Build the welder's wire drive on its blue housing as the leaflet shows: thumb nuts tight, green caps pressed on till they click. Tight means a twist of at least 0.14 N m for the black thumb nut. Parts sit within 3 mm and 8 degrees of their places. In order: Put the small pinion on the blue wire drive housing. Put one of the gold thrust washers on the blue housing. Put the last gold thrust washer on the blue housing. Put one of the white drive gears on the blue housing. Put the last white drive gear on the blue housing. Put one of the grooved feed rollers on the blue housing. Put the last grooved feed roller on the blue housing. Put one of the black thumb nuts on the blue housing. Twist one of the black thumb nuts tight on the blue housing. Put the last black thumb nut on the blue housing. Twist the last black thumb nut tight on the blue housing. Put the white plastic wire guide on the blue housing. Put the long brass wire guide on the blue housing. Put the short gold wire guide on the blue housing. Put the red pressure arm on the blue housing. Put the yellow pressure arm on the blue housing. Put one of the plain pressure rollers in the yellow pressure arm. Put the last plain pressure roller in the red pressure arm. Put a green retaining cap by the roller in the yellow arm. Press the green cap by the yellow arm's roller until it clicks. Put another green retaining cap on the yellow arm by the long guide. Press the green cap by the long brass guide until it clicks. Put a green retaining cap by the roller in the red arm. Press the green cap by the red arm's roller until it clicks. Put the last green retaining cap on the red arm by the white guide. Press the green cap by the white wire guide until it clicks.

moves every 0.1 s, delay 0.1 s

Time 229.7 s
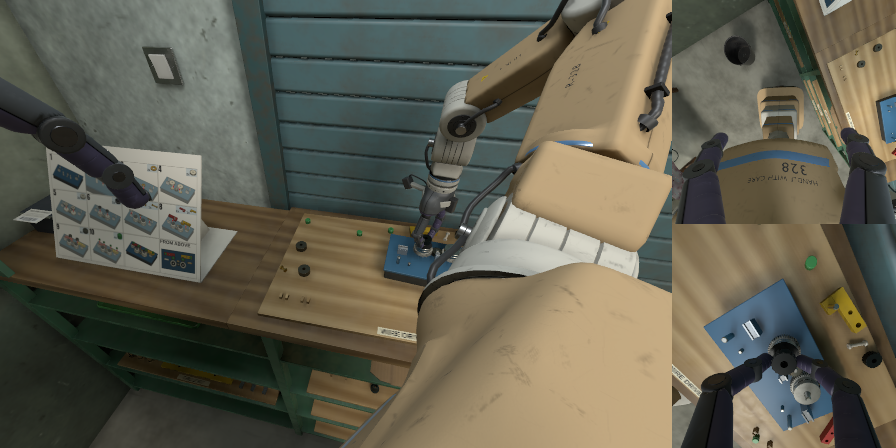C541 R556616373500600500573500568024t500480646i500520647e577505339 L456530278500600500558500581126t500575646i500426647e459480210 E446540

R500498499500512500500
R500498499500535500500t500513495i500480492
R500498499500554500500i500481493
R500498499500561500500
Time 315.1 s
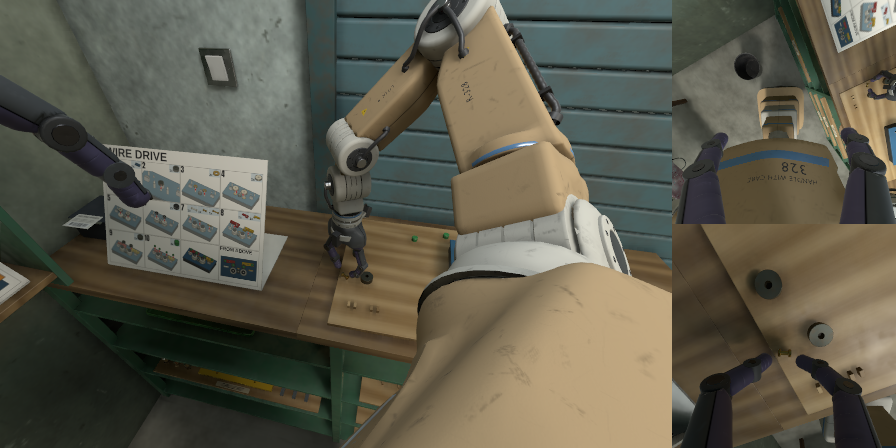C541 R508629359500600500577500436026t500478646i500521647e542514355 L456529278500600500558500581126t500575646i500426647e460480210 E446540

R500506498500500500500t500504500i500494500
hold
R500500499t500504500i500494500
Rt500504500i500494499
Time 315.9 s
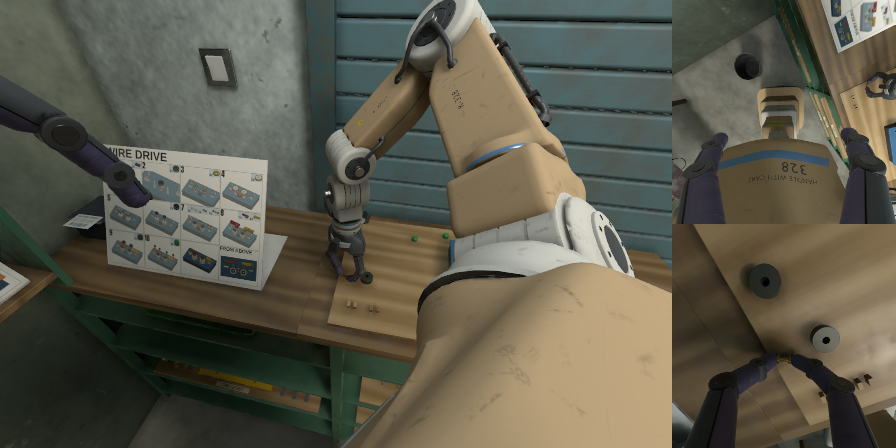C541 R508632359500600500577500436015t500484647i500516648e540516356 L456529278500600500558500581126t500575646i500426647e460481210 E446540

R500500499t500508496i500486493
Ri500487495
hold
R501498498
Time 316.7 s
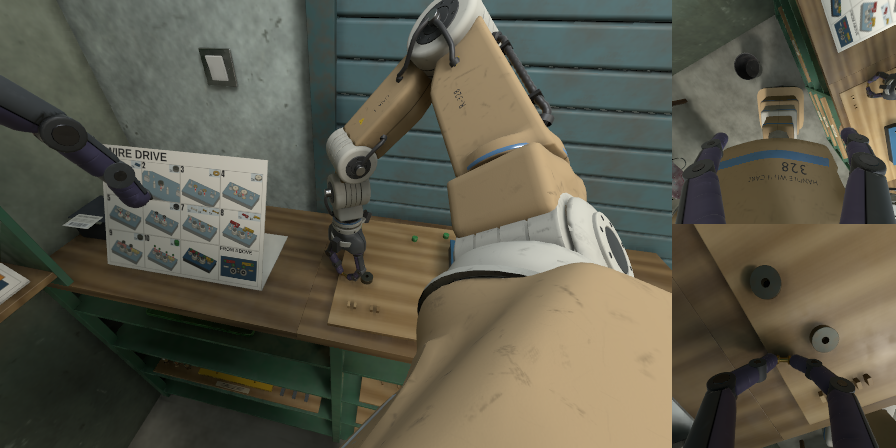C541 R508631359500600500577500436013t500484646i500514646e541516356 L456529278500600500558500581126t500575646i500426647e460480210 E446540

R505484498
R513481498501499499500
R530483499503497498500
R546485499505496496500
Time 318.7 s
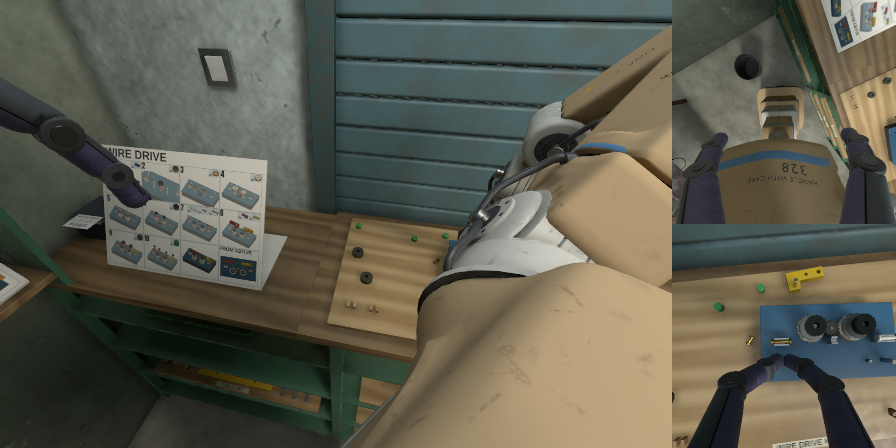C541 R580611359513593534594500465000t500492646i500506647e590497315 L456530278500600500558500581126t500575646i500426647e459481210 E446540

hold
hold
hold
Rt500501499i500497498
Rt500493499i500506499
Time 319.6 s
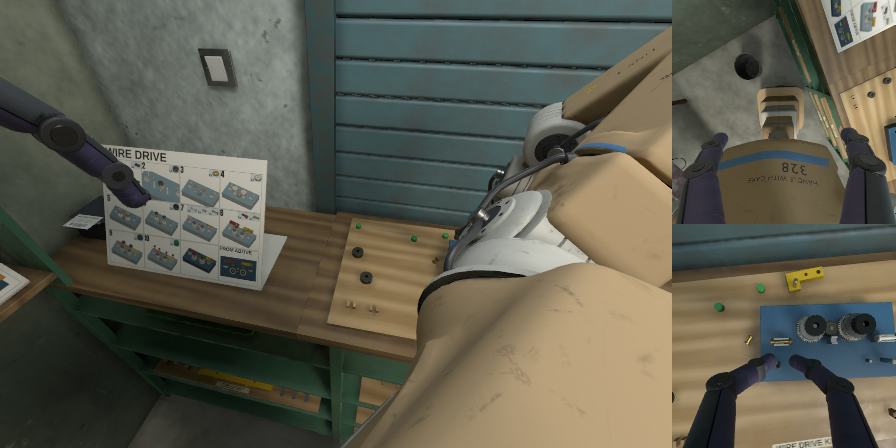C541 R580611359513593534594500465019t500481646i500516646e591497315 L456530278500600500558500581126t500575646i500426647e459481211 E446540

hold
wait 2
R500496498
R499495499500502500500
R495498504499513500500
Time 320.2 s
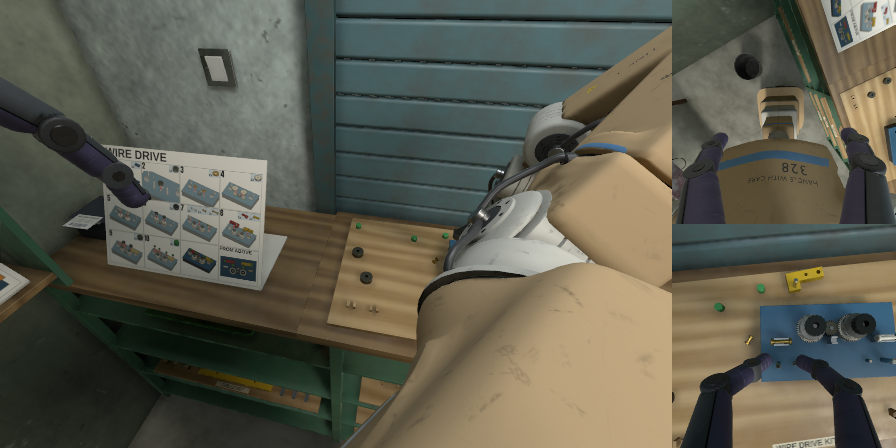C541 R580611359512593534594500465026t500478646i500521646e590496315 L456530278500600500558500581126t500575646i500426647e459481210 E446540

R489502510498526501500
R486504512498535502500
R486504511498539502500
R488503510498541502500
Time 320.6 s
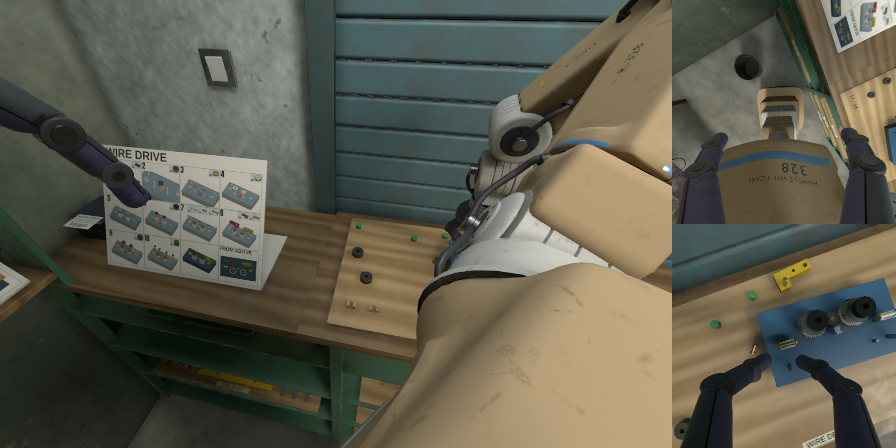C541 R577612363521594527578500438026t500478646i500521646e582496327 L456530278500600500558500581126t500575646i500426647e459481211 E446540

R490502509499541503500
R490502509499542503500
R490503509499542503500
R491504509500541503500
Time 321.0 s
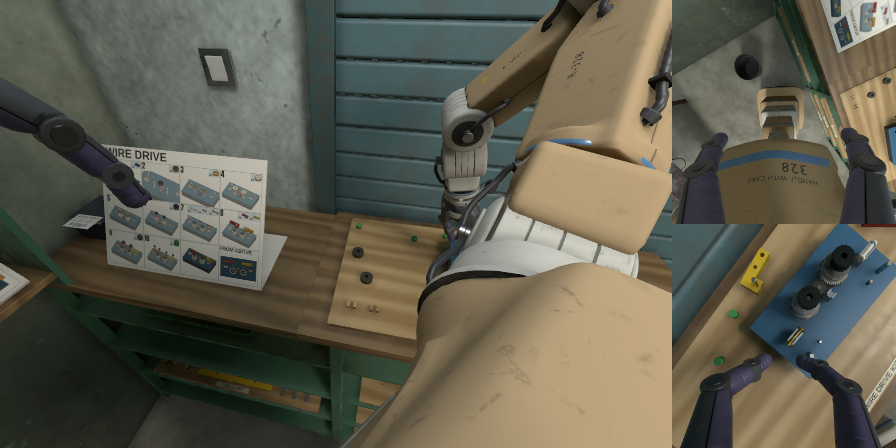C541 R572613367528595509530500405026t500478646i500521646e574501338 L456530278500600500558500581126t500575646i500426647e459480210 E446540

R492505509501541504500
R493506507501540504500
R492508507501541503500
R492510507502540503500
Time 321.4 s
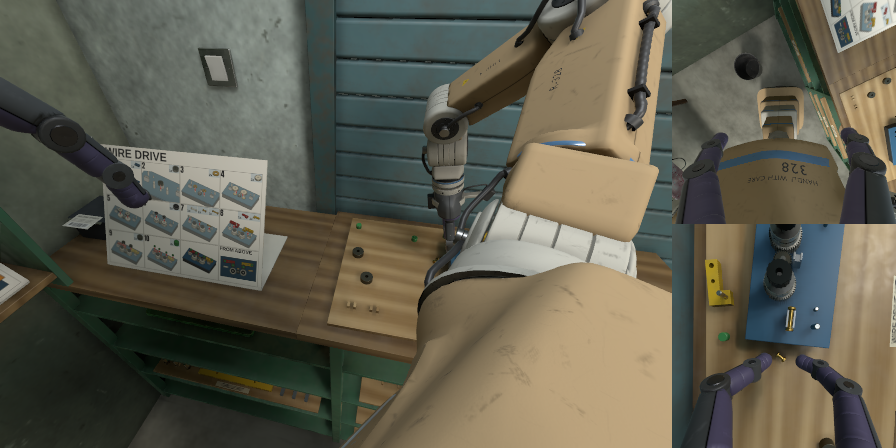C541 R569616370524597493472500404026t500478646i500521646e573508343 L456530278500600500558500581126t500575646i500426647e459480210 E446540

R493512507502537502500
R495511505502526502500
R498509501501513501500
R499505499501505500500
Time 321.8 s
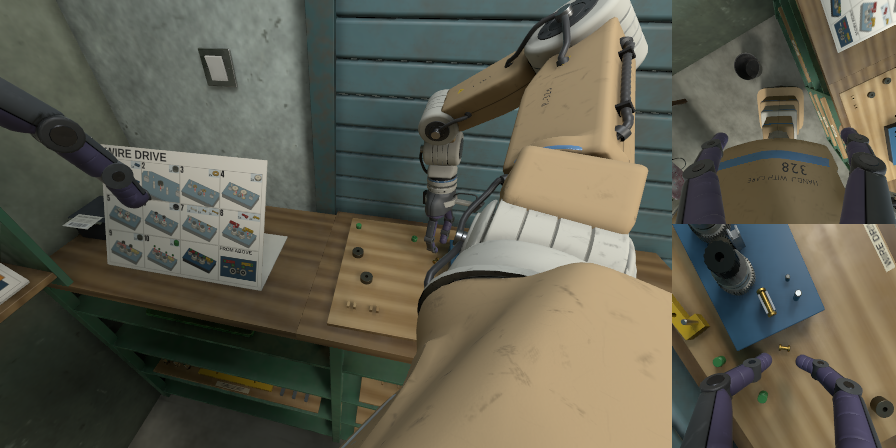C541 R565621373515598485429500430026t500478646i500521646e575516347 L456530278500600500558500581126t500575646i500426647e459480210 E446540

hold
hold
hold
hold
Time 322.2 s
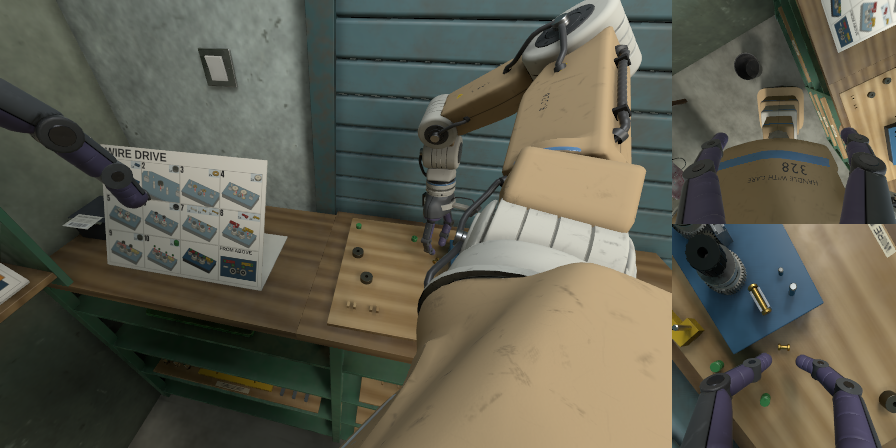C541 R565623374514598485426501433026t500478646i500521646e576518348 L456530278500600500558500581126t500575646i500426647e459480210 E446540

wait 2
R501507499496502497500
R501517499492505494500
R503520497493505494500
R504516495
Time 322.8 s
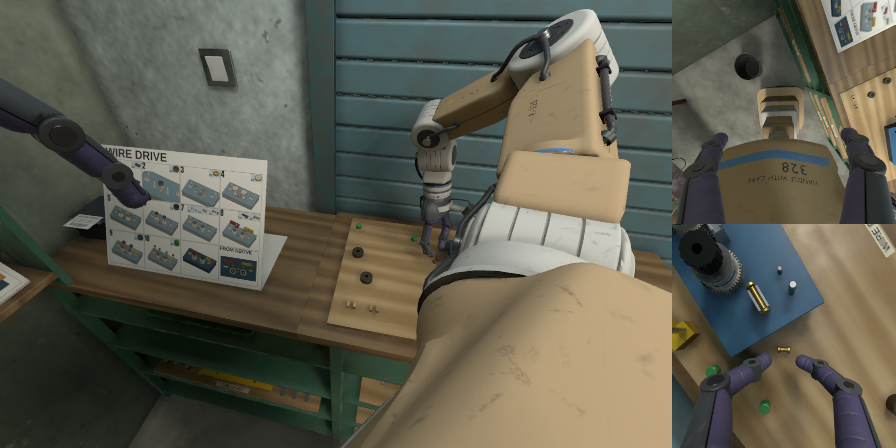C541 R565627374518596479424500435026t500478646i500521646e572523352 L456530278500600500558500581126t500575646i500426647e459480210 E446540

R503509495
R502505495t500505500i500495500
R501502497
Rt500505500
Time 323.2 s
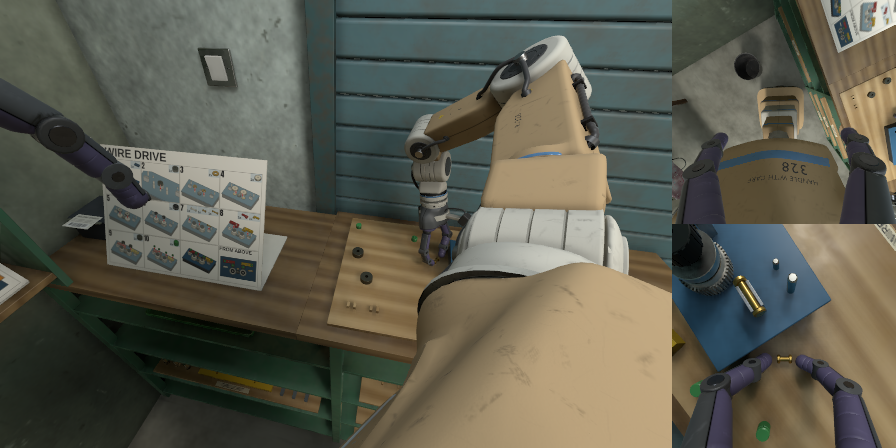C541 R566632372520595476423500437025t500479646i500521646e571528353 L456529278500600500558500581126t500575646i500426647e459480210 E446540

R500500498t500505500i500495500
R500500498t500506500i500495500
Ri500495500
Rt500502499i500499500
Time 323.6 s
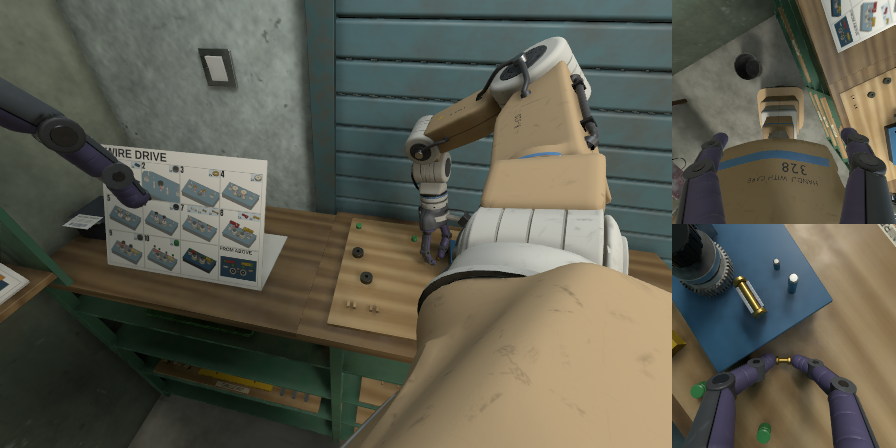C541 R567632373520595476422501437016t500482647i500515647e572528353 L456530278500600500558500581126t500575646i500426647e459481210 E446540

Rt500505498i500495498
Rt500509496i500490495
Rt500512496i500487495
Rt500511496i500489496
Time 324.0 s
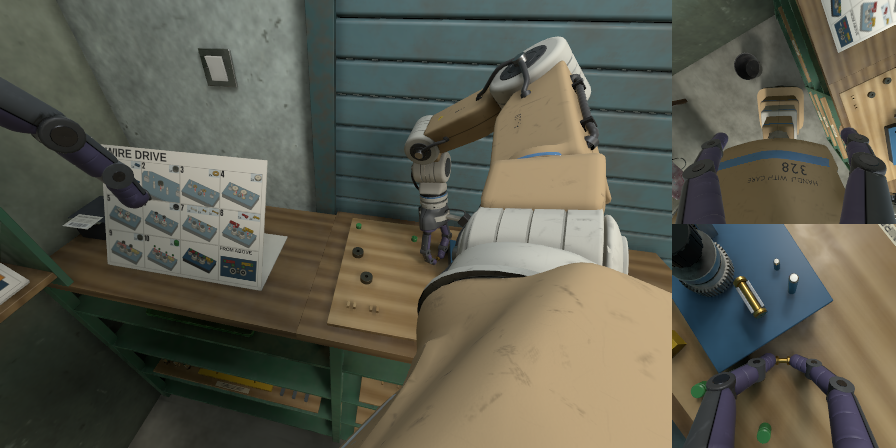C541 R567632373520595476422501437014t500482647i500513646e571528353 L456530278500600500558500581126t500575646i500426647e459481210 E446540

hold
R499497497
R499495497
R500490498t500509497i500491497
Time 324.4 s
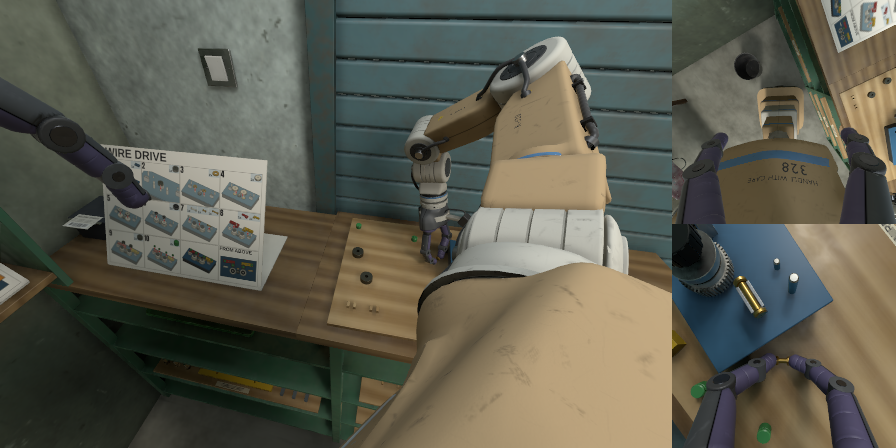C541 R567632372520595476423501437013t500484646i500513646e572528353 L456530278500600500558500581126t500575646i500426647e459480210 E446540

R501486498t500505498i500494498
R501479498i500495498
R502472497500498500500
R506467495499487500500t500504499
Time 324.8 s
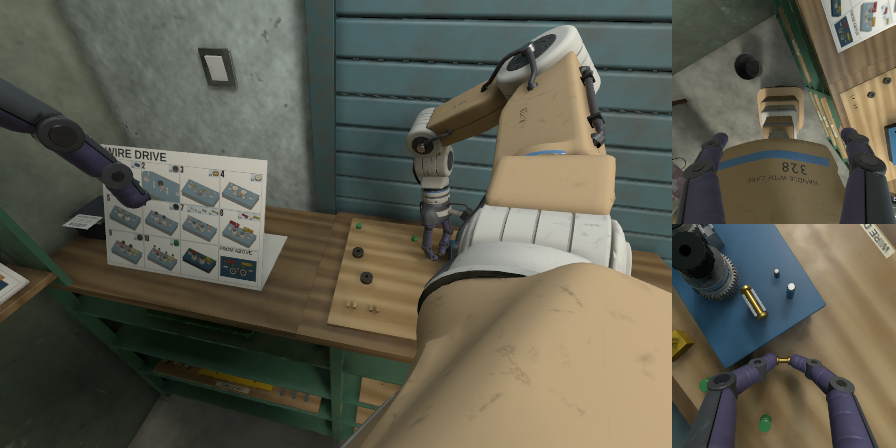C541 R566627372520595476423500437014t500484646i500514647e572524352 L456529278500600500558500581126t500575646i500426647e459480210 E446540

R512466493499475499500e495467488
R518473490498465498500e495467486
R521481489498460497500
R522487489499458497500
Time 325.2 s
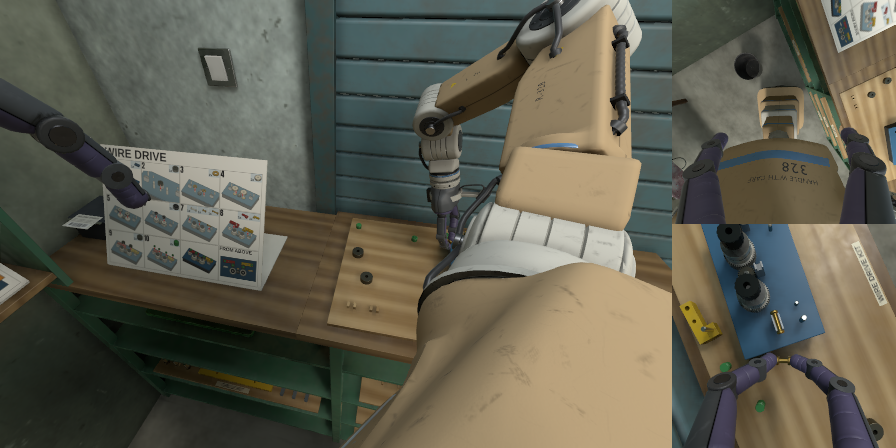C541 R571615370527595483446500416014t500484646i500514646e572511346 L456529278500600500558500581126t500575646i500426647e459480210 E446540

R522490489499457497500t500505498
R522491489500456497500
R522492489500456497500t500506498i500492497
R521493489501457497500t500506498i500491497
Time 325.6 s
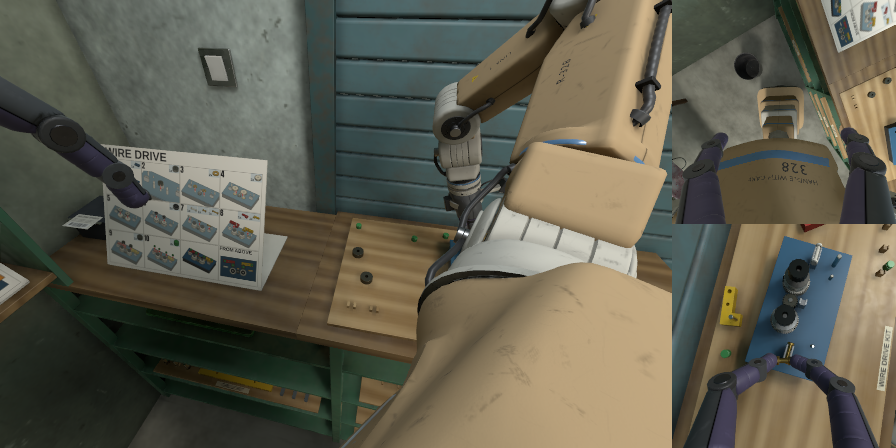C541 R580611367536593502505500400014t500484646i500515646e574501339 L456529278500600500558500581126t500575646i500426647e459480210 E446540

R522495488501457497500t500507497i500489496
R524496488501457498500t500508497i500488495
R525497488502458498500t500509497i500487495
R524498489502462498500
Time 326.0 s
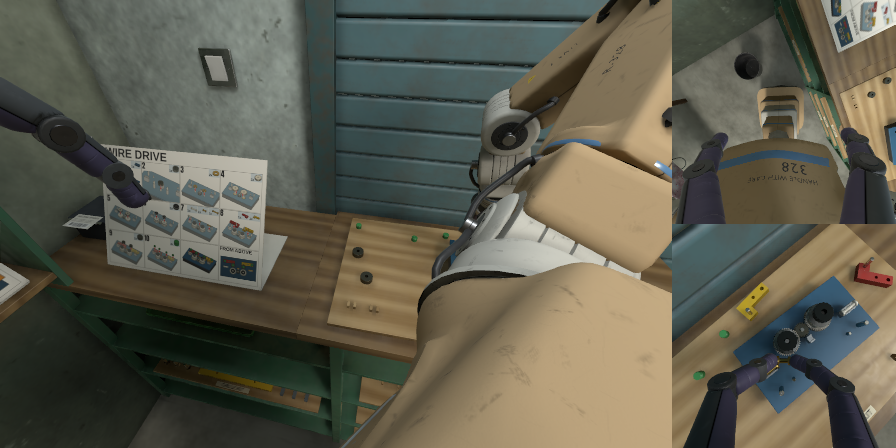C541 R589609364531592524562500421013t500484646i500514646e583496325 L456530278500600500558500581126t500575646i500426647e459481210 E446540

R522500488501467499500e523500460
R520502490501472499500e499492487
R516508493502477499500e495497504
R512514496502484499500e504509510
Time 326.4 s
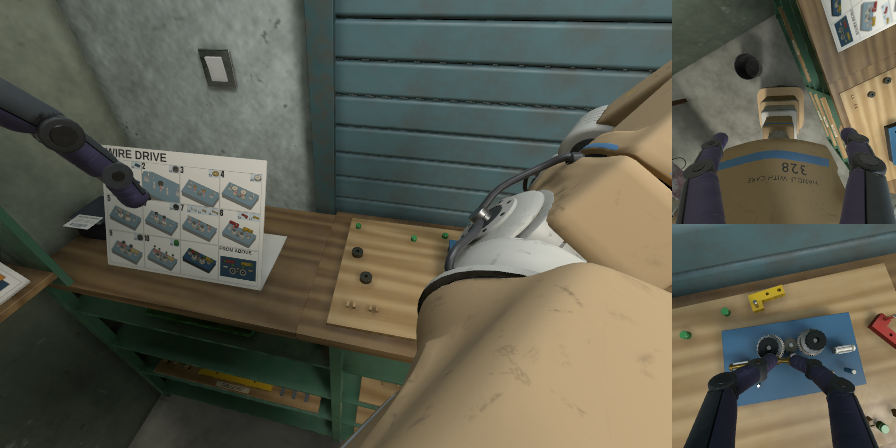C541 R598610361517591539591500459013t500485646i500514646e590495311 L456530278500600500558500581126t500575646i500426647e458481211 E446540

R506516497e510514509
R503511497500497500500t500507497i500489496e507511507
R500505498t500504498i500493497
Ri500494498
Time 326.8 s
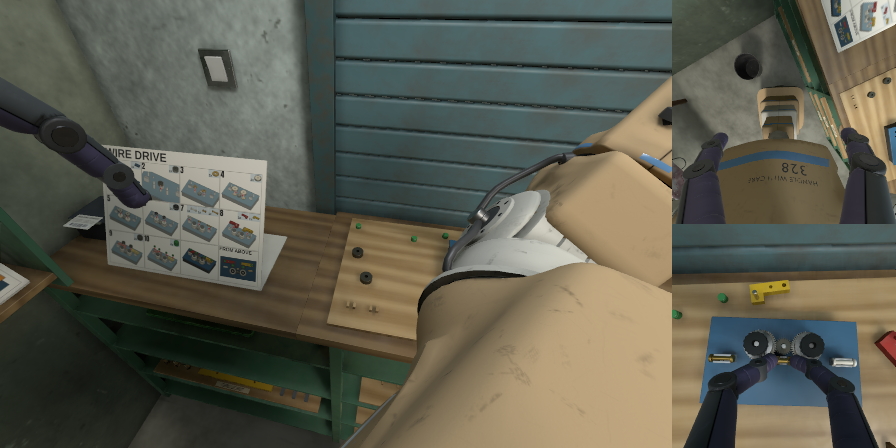C541 R601616360512590542596500472013t500484646i500514646e592498314 L456530278500600500558500581126t500575646i500426647e459481210 E446540

hold
Ri500495498
hold
hold
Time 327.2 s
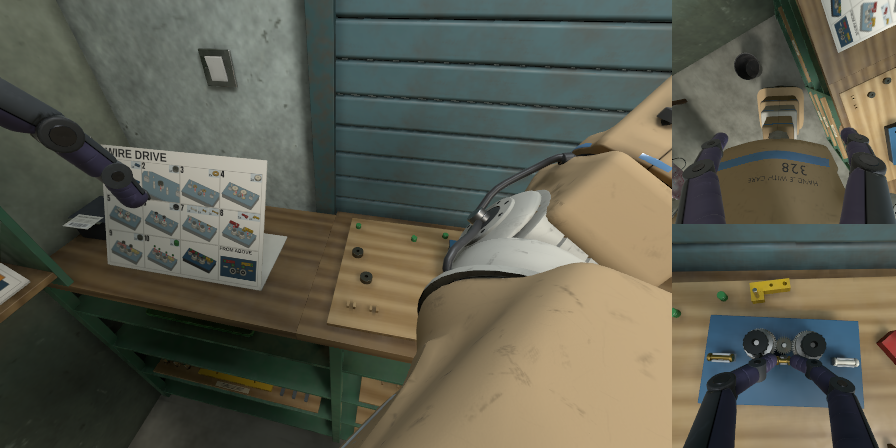C541 R601617360512590542596500473014t500484646i500514646e593499314 L456530278500600500558500581126t500575646i500426647e459481211 E446540

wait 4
R500500499
R500501499501501500500
R500503498
R500504498
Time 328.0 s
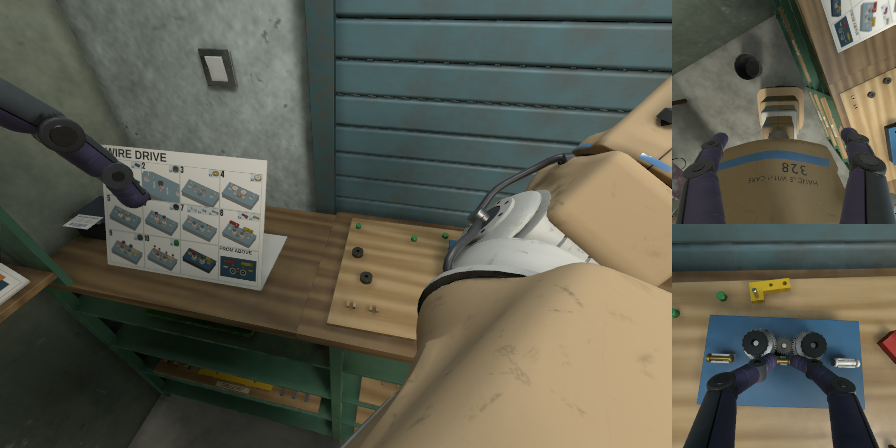C541 R601617360512590542596500472014t500484646i500515646e593499315 L456530278500600500558500581126t500575646i500426647e459481211 E446540

R500505499
R500504499
R500503499t500503499i500492497
R500501499t500503499i500490497
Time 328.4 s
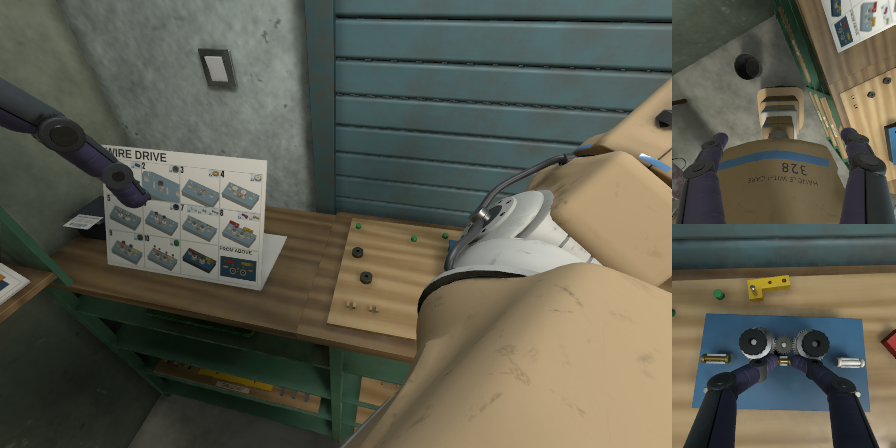C541 R601619360513590542596500472013t500485645i500515646e594501316 L456530278500600500558500581126t500575646i500426647e459481211 E446540

Rt500502500i500493498
Rt500504499i500492497
Rt500504499
Rt500502499i500497499
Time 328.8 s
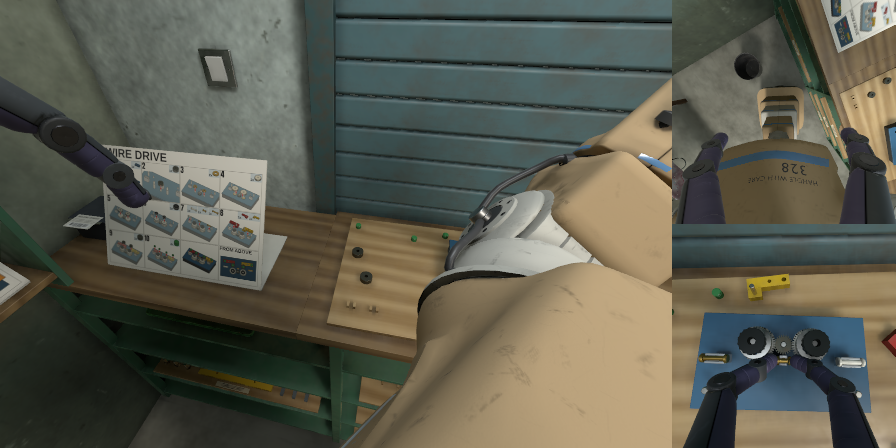C541 R601620360512590542596500472013t500484646i500515646e594501316 L456530278500600500558500581126t500575646i500426647e459481211 E446540

Rt500499500i500501500
Rt500497500i500502500
Ri500502500
hold
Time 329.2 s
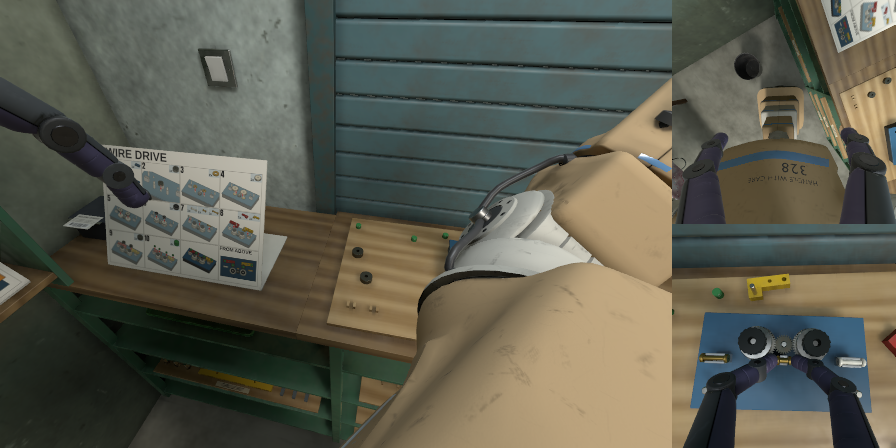C541 R601620360512590542596500472015t500484645i500516646e594502316 L456530278500600500558500581126t500575646i500426647e459481211 E446540

R500498500
R500497500
R500495500t500497500i500502500
R500487500t500497501e491490500
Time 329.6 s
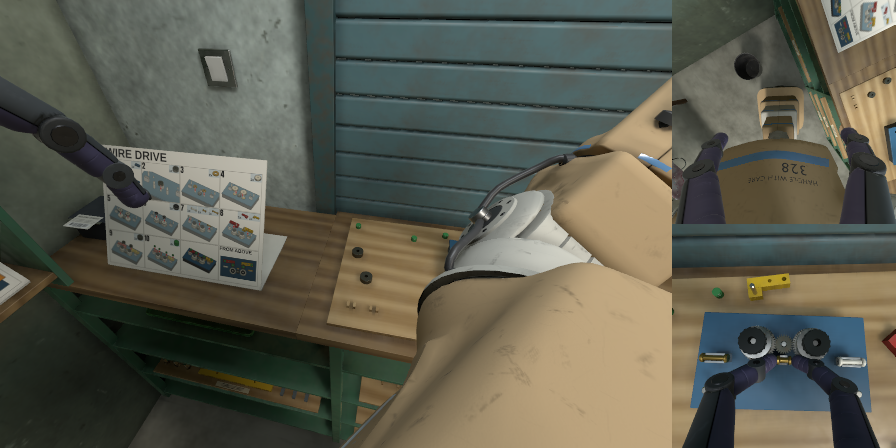C541 R601620359512590542596500472016t500484645i500516646e594501316 L456530278500600500558500581126t500575646i500426647e459481211 E446540

R501476499t500494501i500505500e482480500
R508474497499503501500t500482501i500517500e478478502
R517479495497506501500t500473500i500527500e482483502
R534487493493514503500t500473500i500528500
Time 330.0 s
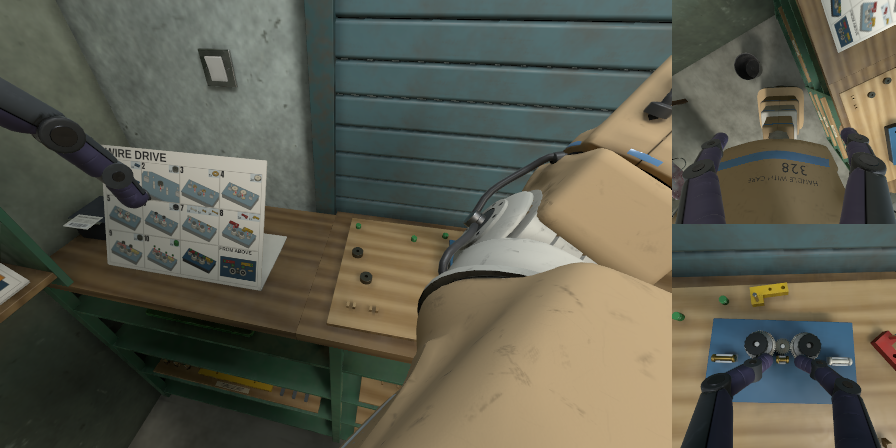C541 R602613359513590542596500470030t500476646i500522646e588495316 L456530278500600500558500581126t500575646i500426647e459481210 E446540

R550495490489522505500
R561502488486530508500i500510500
R564506487485534511500
R563511487487535512500
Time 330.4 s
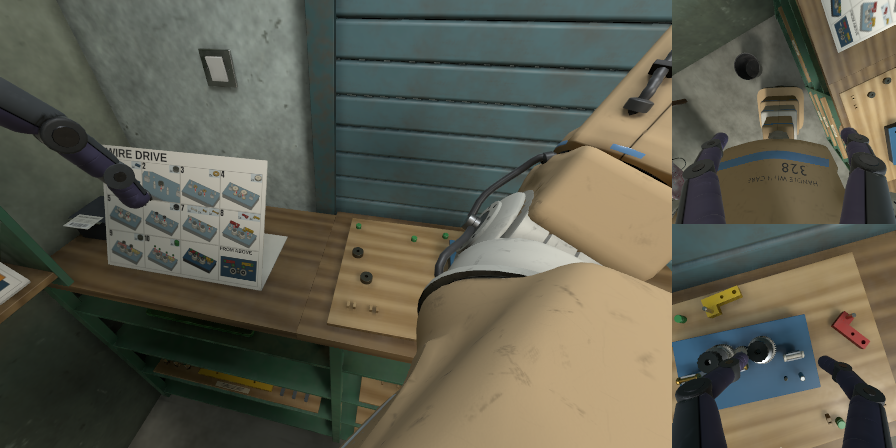C541 R621611356515596524583501444083t500449646i500549647e587495319 L456530278500600500558500581126t500575646i500426647e459481211 E446540

R559515488489532512500
R549518489492525510500
R538517491495518507500
R524515494497511504500
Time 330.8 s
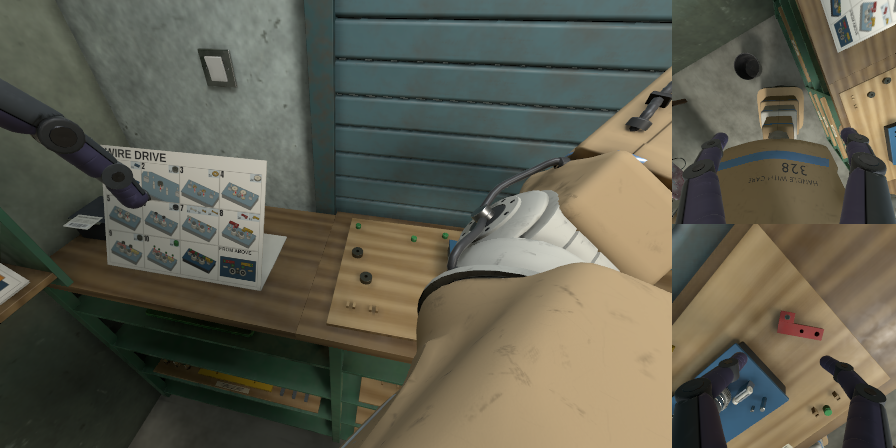C541 R644617351504600503550501414084t500449646i500550647e598513322 L456530278500600500558500581126t500575646i500426647e458481210 E446540

R512511497499505501500
R504506499500502500500
hold
hold
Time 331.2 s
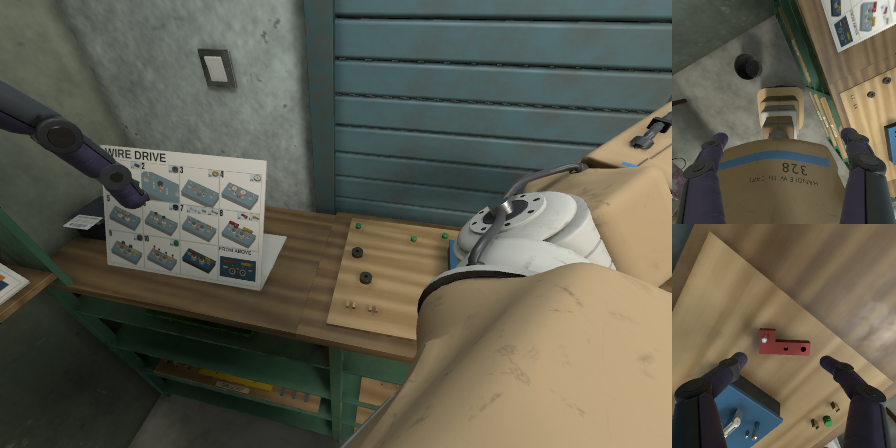C541 R651623349499600500540501409084t500449646i500550647e603523321 L455530278500600500558500581126t500575646i500426647e458480210 E446540

hold
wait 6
R499498498
hold
hold
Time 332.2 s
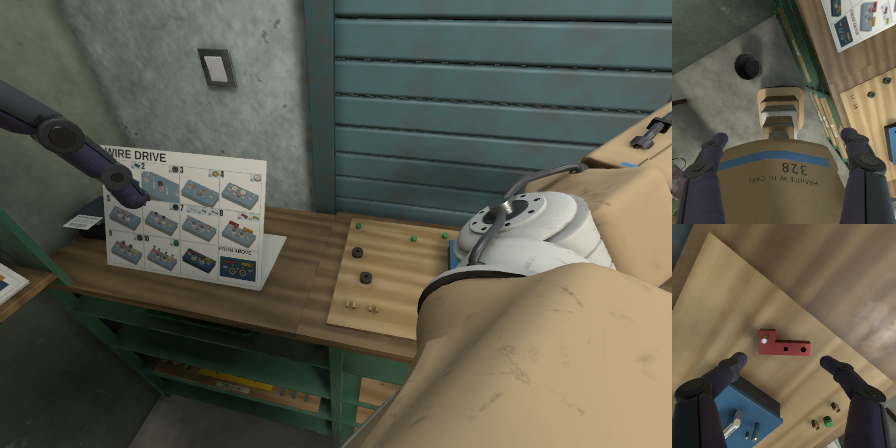C541 R651623349500600500540500409084t500449646i500550647e603523321 L455530278500600500558500581126t500575646i500426647e458481210 E446540

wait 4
R499508499
R499517499e505517500
R500520499500499500500e506520498
R500516499e505518499
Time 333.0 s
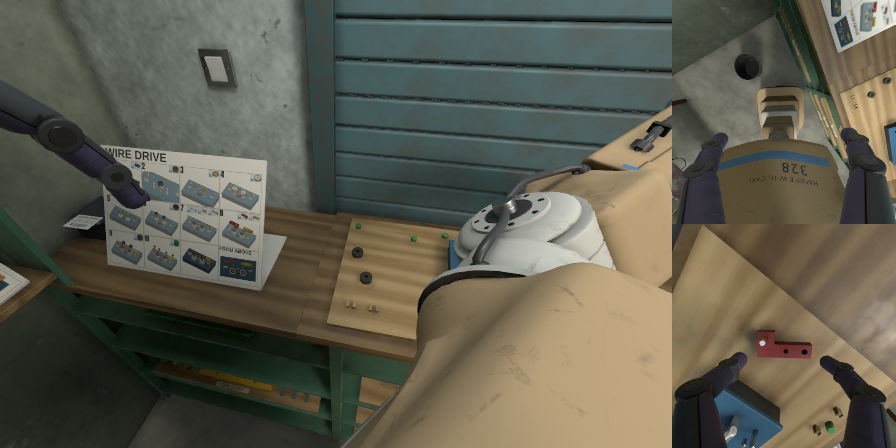C541 R651626349499600500540501409084t500449646i500550647e604526321 L455530278500600500558500581126t500575646i500426647e459481210 E446540

R500510498e503513500
R499505498500500499500t500507500i500495500e502508500
R499502499e501506500
Re501506501
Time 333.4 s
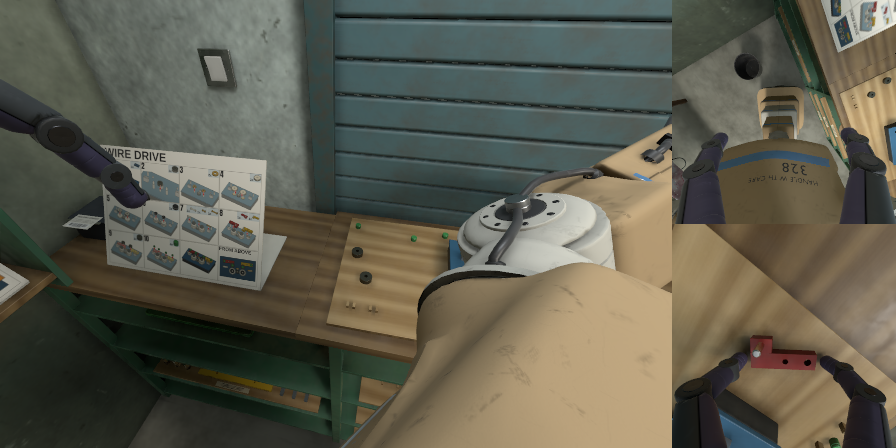C541 R651632349500600500541500409082t500450646i500549647e606531320 L455530278500600500558500581126t500575646i500426647e458481210 E446540

Rt500501500i500495500
Rt500496500i500495500
Rt500498500i500496500
Rt500506500i500487499
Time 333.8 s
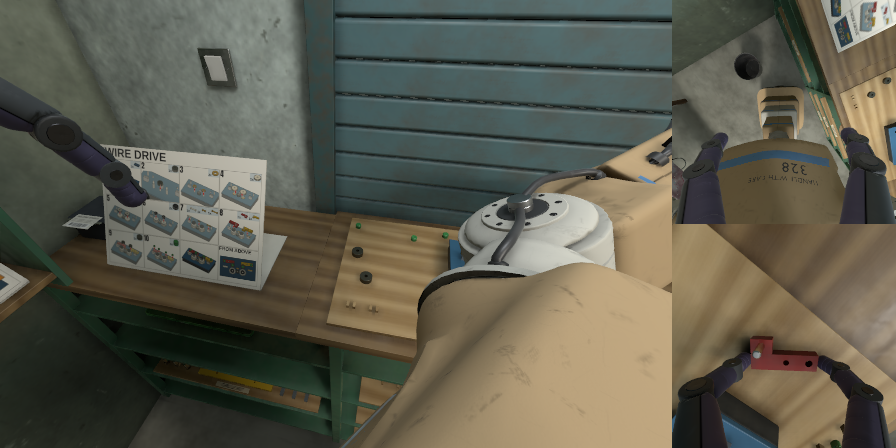C541 R651632349500600500541500409074t500454646i500545647e606531320 L455529278500600500558500581126t500575646i500426647e458481210 E446540

Rt500515499i500478497
Rt500517498i500476496
Rt500520498i500473495
hold
R499497498
R496488498500498500500
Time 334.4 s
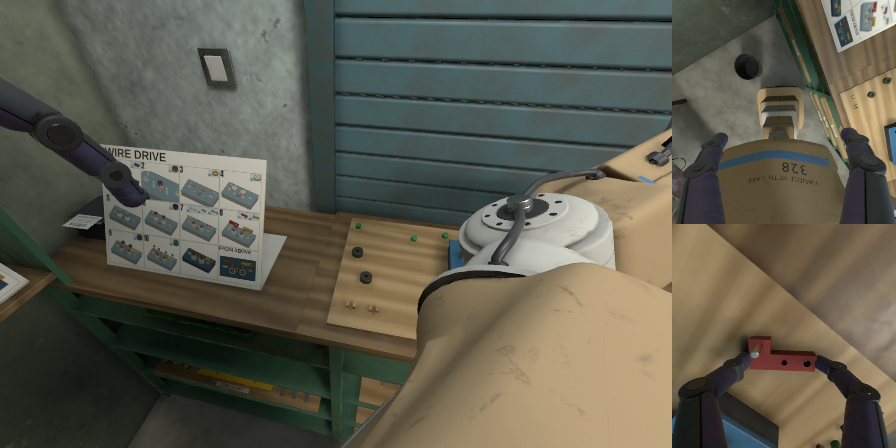C541 R651632349500600500541500409070t500455646i500542647e606531320 L455529278500600500558500581126t500575646i500426647e458481210 E446540

R492477498500495500500
R480466497500486500500
R469461497500477500500
R462463498500471500500
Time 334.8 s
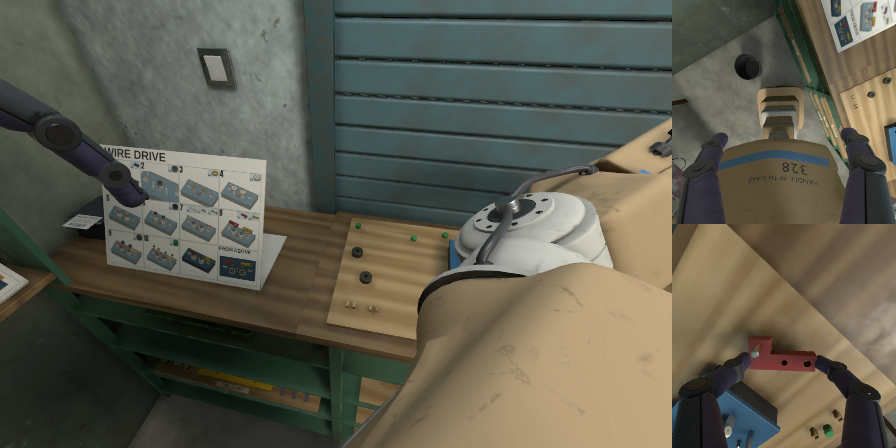C541 R647625349500600500549500413070t500455646i500542647e604522319 L455529278500600500558500581126t500575646i500426647e458481210 E446540

R459470498500469501500
R454478498500467502500
R449483497500467502500
R451488497500472501500
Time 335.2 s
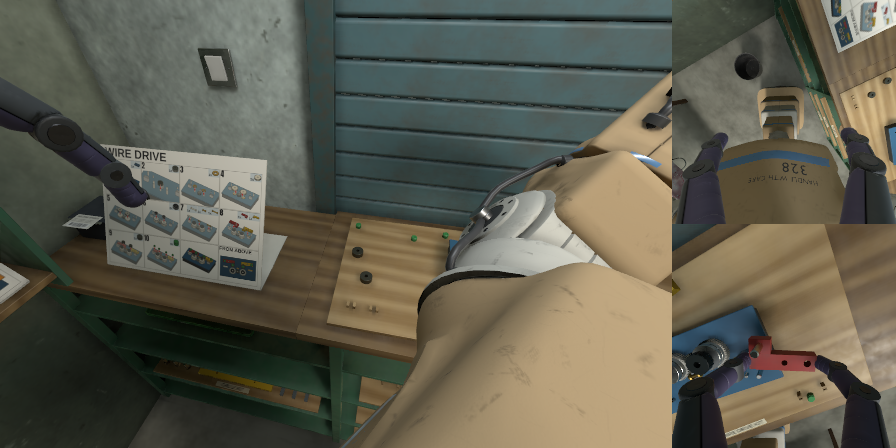C541 R631612348501600500581499442070t500455646i500542647e594503319 L456529278500600500558500581126t500575646i500426647e459481210 E446540

R459495497500479501500
R473506497500487501500
R486516498500493501500
R495517499
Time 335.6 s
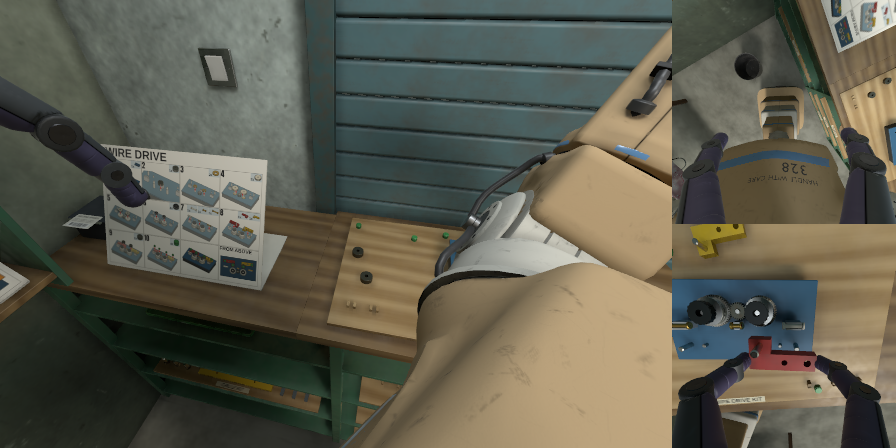C541 R614611348501600500595499470070t500455646i500542647e587496320 L456529278500600500558500581126t500575646i500426647e459481211 E446540

R499511499
R499504498
R500500498
hold
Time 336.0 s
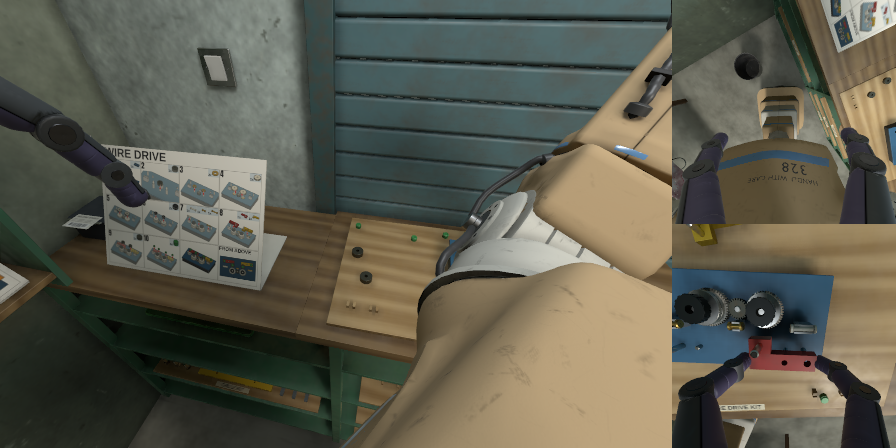C541 R613616347500600500596500472070t500455646i500542647e588499322 L456529278500600500558500581126t500575646i500426647e459481210 E446540

hold
hold
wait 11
R501499498
R502500498e505504499
